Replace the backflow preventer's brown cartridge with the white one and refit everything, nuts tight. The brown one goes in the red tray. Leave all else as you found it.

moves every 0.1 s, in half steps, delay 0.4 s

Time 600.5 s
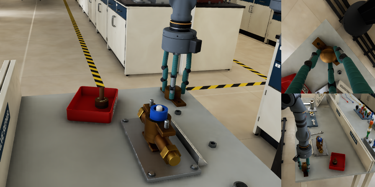C525 R532593459500600500595500530053e548463457

R495438478
R488430449
R484436423
R476440409502500500500
R476444407
R478446407
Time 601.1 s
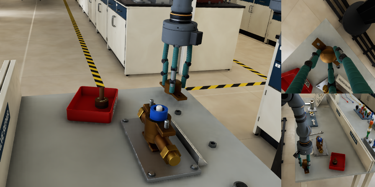C525 R532585456500600500595500530053e552458455

R478448407
R476456405
R475464401
R475476397
R473484395
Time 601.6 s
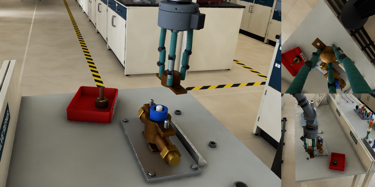C525 R526570431500600501595500530053e562450438

R473490395
R475494399
R481508427
R490522459
R495518488
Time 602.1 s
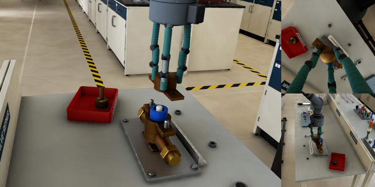C525 R520563406501600501595499530053e564453423

hold
R500496502
hold
hold
hold
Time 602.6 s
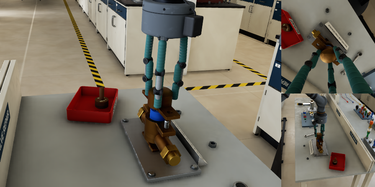C525 R517566389500600500595500530053e561461413

R502504500500506500500
R502510500500510500500
R500516500500508500500
R500518500
R500518500
R502520500
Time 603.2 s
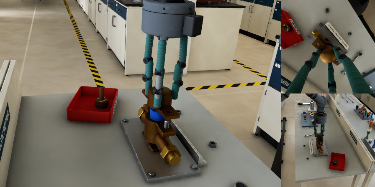C525 R517566390500600500596500529053e561460413

R500520500
R500518500
R500510502
hold
hold
